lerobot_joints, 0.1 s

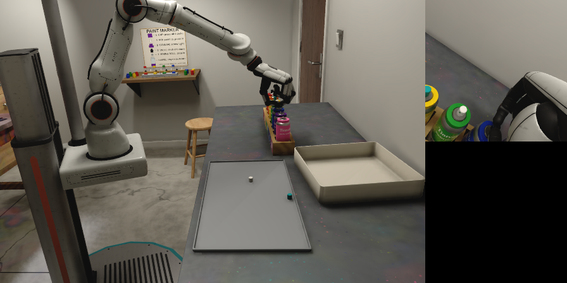R joints -1 19 100 -46 31 46, 743 -31 141, 9 -3 -100, 91 -40 9, 0, tips 25 51 154, 26 79 157, 9 64 89, -14 60 80, -31 59 72. Torso joints 481. Base. Camera 142 -1244 517, 23 90 -36, 96 -27 -6
{"j1.pos": -1.1, "j2.pos": 18.8, "j3.pos": 100.1, "j4.pos": -45.8, "j5.pos": 30.8, "j6.pos": 46.1, "grip.pos": 0, "thumb_x.pos": 24.5, "thumb_y.pos": 50.6, "thumb_z.pos": 154.0, "index_x.pos": 25.9, "index_y.pos": 79.4, "index_z.pos": 156.6, "middle_x.pos": 9.4, "middle_y.pos": 64.0, "middle_z.pos": 88.7, "ring_x.pos": -14.1, "ring_y.pos": 60.3, "ring_z.pos": 79.6, "little_x.pos": -31.1, "little_y.pos": 59.3, "little_z.pos": 72.4, "t1.pos": 480.6, "forward.pos": 0.0, "left.pos": 0.0, "turn_left.pos": 0.0}

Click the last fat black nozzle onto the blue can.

{"j1.pos": -1.5, "j2.pos": 19.2, "j3.pos": 100.3, "j4.pos": -48.3, "j5.pos": 30.9, "j6.pos": 48.7, "grip.pos": 0, "thumb_x.pos": 25.3, "thumb_y.pos": 57.0, "thumb_z.pos": 151.6, "index_x.pos": 26.9, "index_y.pos": 72.6, "index_z.pos": 153.5, "middle_x.pos": 9.4, "middle_y.pos": 64.1, "middle_z.pos": 88.6, "ring_x.pos": -14.3, "ring_y.pos": 60.6, "ring_z.pos": 79.0, "little_x.pos": -30.6, "little_y.pos": 59.3, "little_z.pos": 72.5, "t1.pos": 480.6, "forward.pos": 0.0, "left.pos": -0.2, "turn_left.pos": 0.0}
